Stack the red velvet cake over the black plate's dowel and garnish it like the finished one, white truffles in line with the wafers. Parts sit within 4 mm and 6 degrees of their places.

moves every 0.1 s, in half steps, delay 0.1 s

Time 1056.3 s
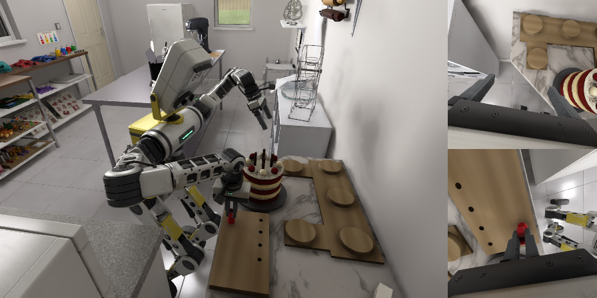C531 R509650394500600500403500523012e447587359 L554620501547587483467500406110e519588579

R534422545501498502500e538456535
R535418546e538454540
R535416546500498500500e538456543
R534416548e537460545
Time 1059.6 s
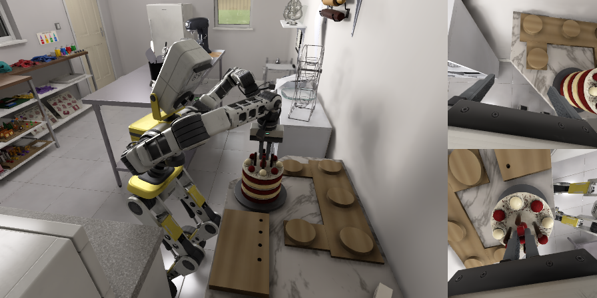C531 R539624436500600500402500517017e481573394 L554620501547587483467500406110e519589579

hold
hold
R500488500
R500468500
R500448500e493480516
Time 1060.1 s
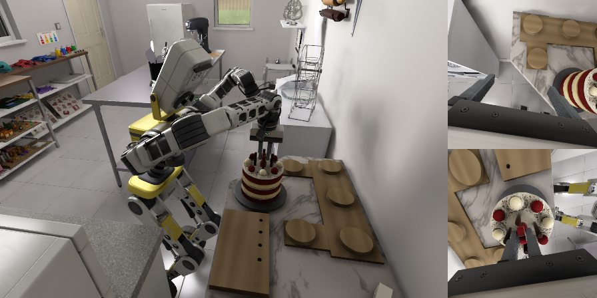C531 R539622436500600500402500517017e481572394 L554620501547587483467500406110e519589579

R500434496e491476520
R496438479500500500540e488482507
R492454451500500500540e481490484
R488470430500500500540e475496466
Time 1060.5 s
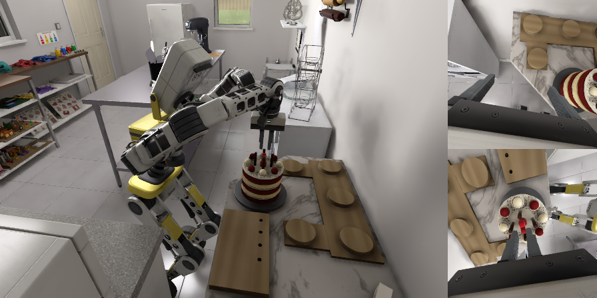C531 R539611434500600500402500517017e479569396 L554620501547587483467500406110e519589579

R486478419500500500540e473500460
R486484419500500500540e473502460
R486484419500500500524e474504462
R487486424e476504468
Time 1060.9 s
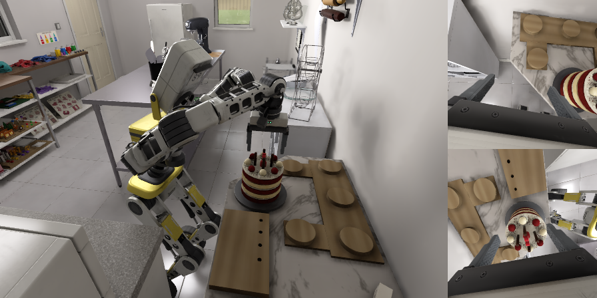C531 R536605416500600501402500517109e472569386 L554620501547587483467500406110e519589579

R489488436e480504475
R493492458e488502484
R497496480
hold
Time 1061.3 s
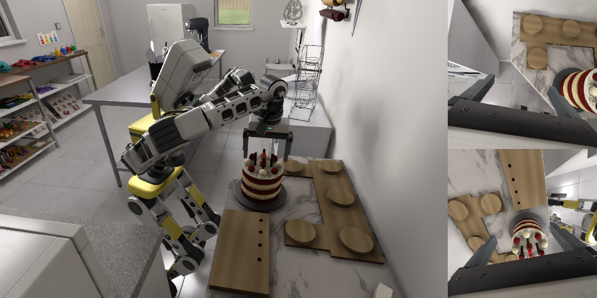C531 R534603404500600501402500517110e469570382 L554620500547587483467500406110e519588579

hold
hold
hold
hold
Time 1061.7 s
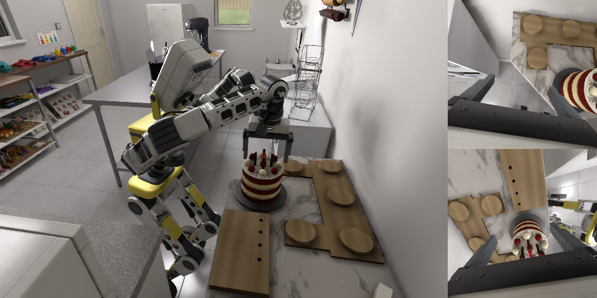C531 R534603404500600500402500517110e469570382 L554620501547587483467500406110e519589579

hold
hold
hold
hold
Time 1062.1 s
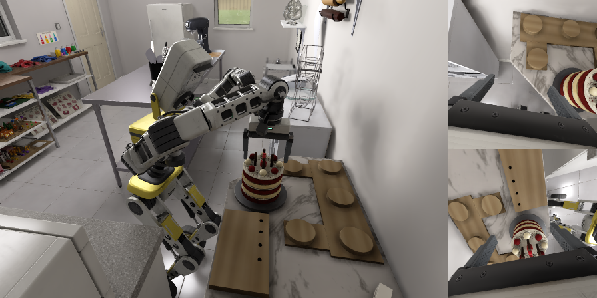C531 R534603404500600500402500517110e469570382 L554620501547587483467500406110e519589579

done
